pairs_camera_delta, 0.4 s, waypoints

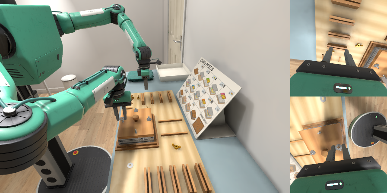R -108 94 692, 7 86 51, -100 9 0, 23. L 5 -67 966, 7 86 51, 5 51 -86, 40. Base. Camera 1360, -7 -86 -51

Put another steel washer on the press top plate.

R: position x=-4 y=-16 z=+30 rotation rx=+0.2 ry=+0.0 rz=+0.0 grip=-2 | L: position x=+0 y=+0 z=+0 | base forward=+0 left=+0 turn_left=+0.0
